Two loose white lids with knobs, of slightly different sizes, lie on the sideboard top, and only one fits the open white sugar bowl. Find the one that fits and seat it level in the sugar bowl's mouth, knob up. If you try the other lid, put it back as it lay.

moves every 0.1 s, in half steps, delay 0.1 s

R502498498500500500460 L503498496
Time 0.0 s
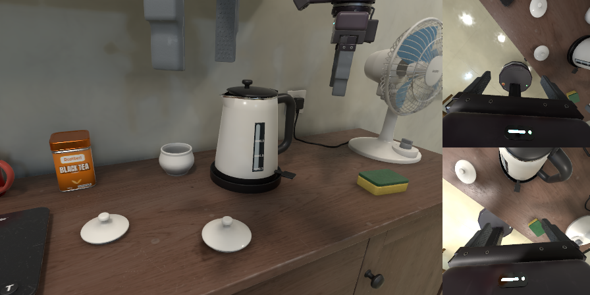C521 R556519381500600500531500595110e631435388 L496504309500600500532500595110e538431244

R495506491497500504460
R485516480495502507460
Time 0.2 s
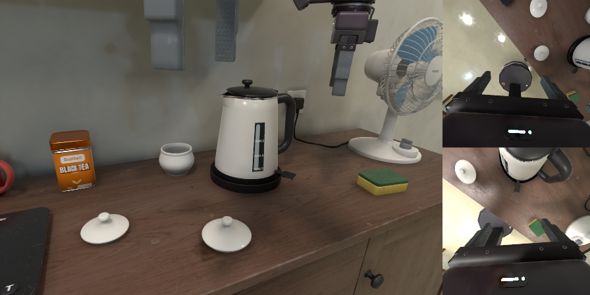C521 R556519381500600500531500595110e631435388 L496504309500600500532500595110e538431244

R470530466490502513460
R456544454485504520460
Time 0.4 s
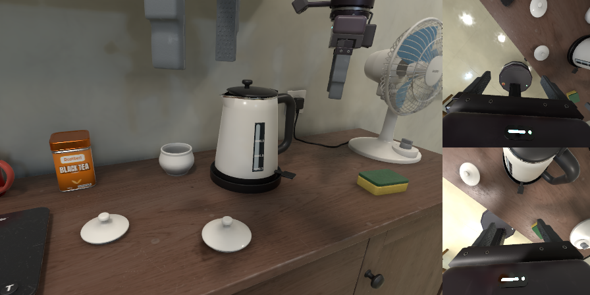C521 R552523377495600496532506595076e630438391 L497504309500600500532500595110e538431244

R450552449482506526468
R451552447482506530500
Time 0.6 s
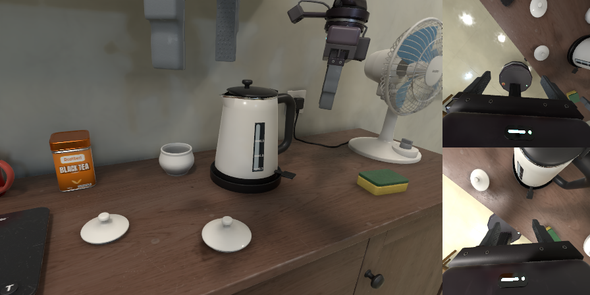C521 R548528373488599491533512594062e630441393 L496504309500600500532500595110e538431244

R454548449482506532500
R462542454481506534500 L503500496
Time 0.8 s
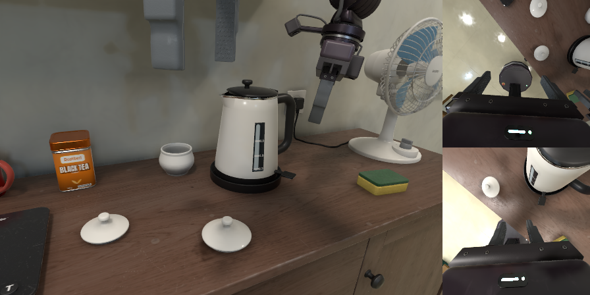C521 R542533368477596485533522592044e629447398 L496504309500600500532500595110e538431244

R467538461481508534500
R472534466483508534500
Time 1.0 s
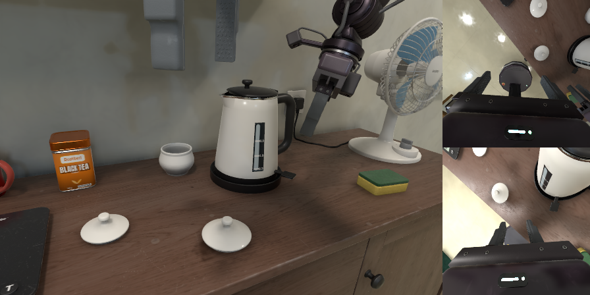C521 R537539363462590478532535588044e633459404 L496504309500600500532500595110e538431244

R479528473486506530500
R485518480489506525500e530590516
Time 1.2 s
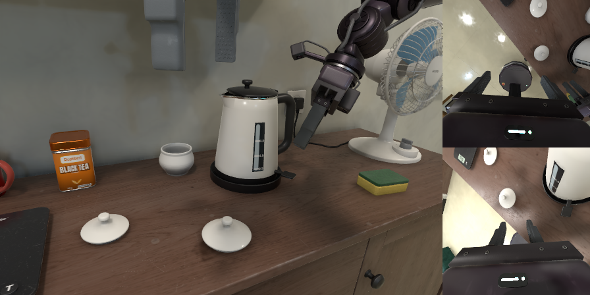C521 R535543360451583474529543585044e636470406 L497504309500600500532500595110e538431244

R486514482489506523500e524554503
R486516482489506525500e519496492
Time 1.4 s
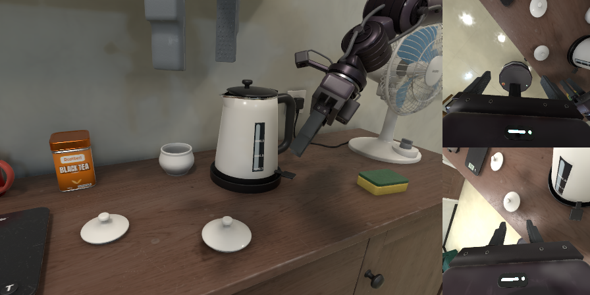C521 R533544358446579473528548583044e638475407 L497504309500600500532500595110e538431244

R486518484488508529500
R483518488490510531500
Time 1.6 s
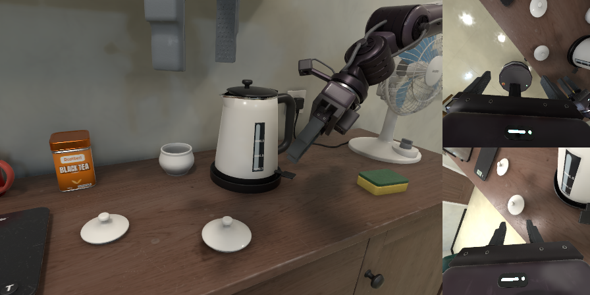C521 R531546357438572471525554580044e640475407 L496504309500600500532500595110e538431244

R475516489490512533500
R463516493492512529500
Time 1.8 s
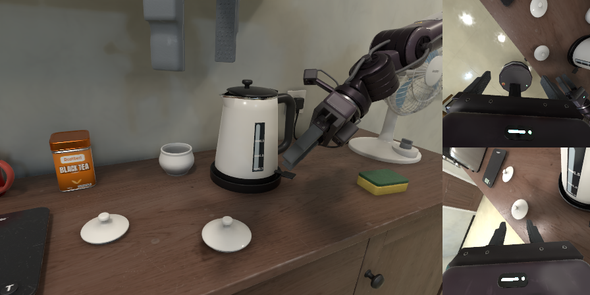C521 R529548355428563471521560577044e642474406 L496504309500600500532500595110e538431244

R442516496501512520500
R426514494507512511500e474670499
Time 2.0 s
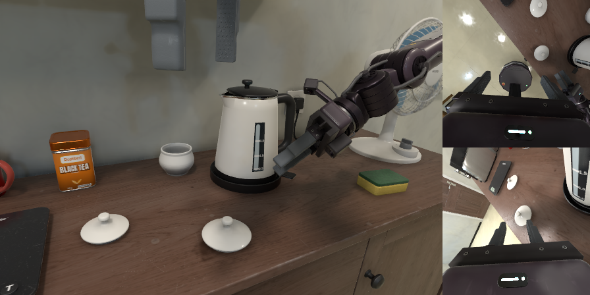C521 R522551355420554474519563575044e641489408 L497504309500600500532500595110e538431244

R418514491510510497500e442672484
R415510487516506488500e403648473
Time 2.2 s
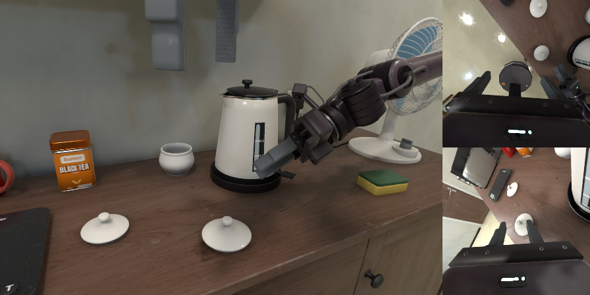C521 R515552355419554478521562576044e639498407 L497504309500600500532500595110e538431244

R411510484519504480500e370616464
R405512483520504474500
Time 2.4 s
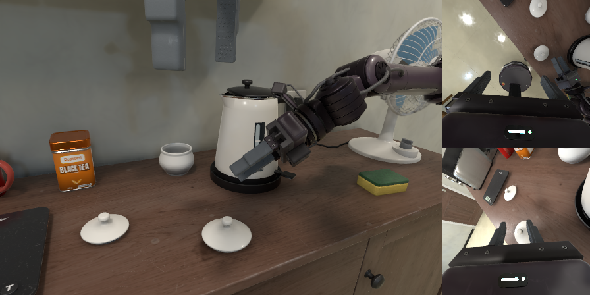C521 R503554354423562485527553580044e622521402 L496504309500600500532500595110e538431244

R404512481520502470500
R406512479520502470500
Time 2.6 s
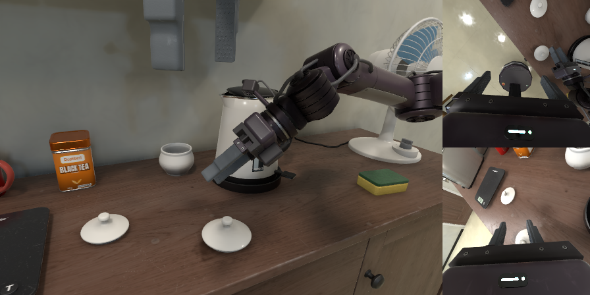C521 R492556352430571490533544584044e603526397 L496504309500600500532500595110e538431244

R410510480520502468500
R414510480520502468500
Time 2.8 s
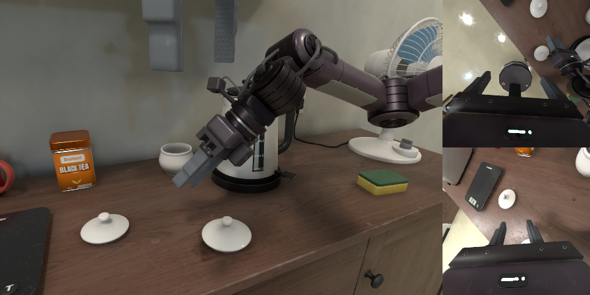C521 R481557350439579496538534586044e585525389 L496504309500600500532500595110e538431244

R418508481520500470500
R426508482518500472500
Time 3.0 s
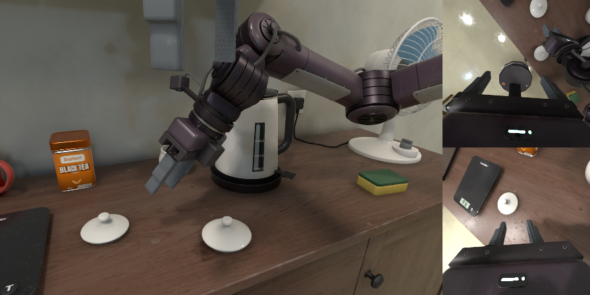C521 R474558349446584501541525588044e577522385 L496504309500600500532500595110e538431244

R434506483516502474500
R445506487513502480500
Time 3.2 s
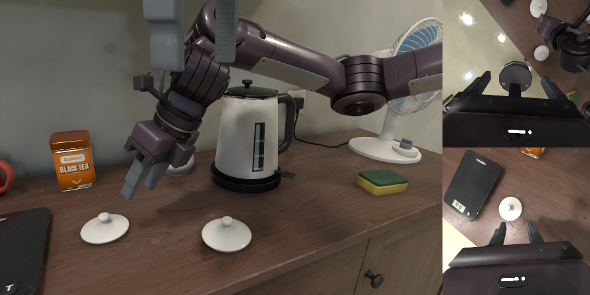C521 R465559347455589506543515589044e565516376 L496504309500600500532500595110e538431244

R451506489512500483500
R463506493510500487500
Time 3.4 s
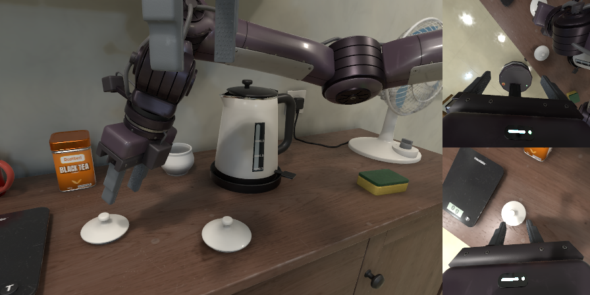C521 R458560346464593512544505590044e553505361 L496504309500600500532500595110e538431244

R476502495505502491500
R488502498503502494500
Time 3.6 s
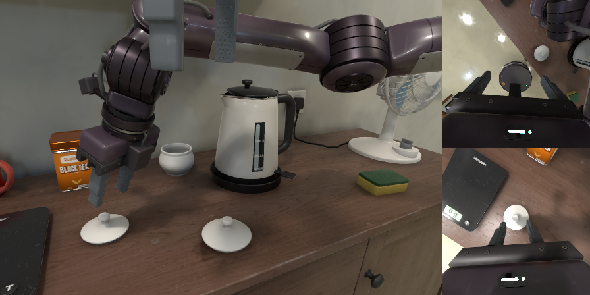C521 R455560345468594514544501590044e550500354 L496504309500600500532500595110e538431244

R496500499502500498500
R500500500
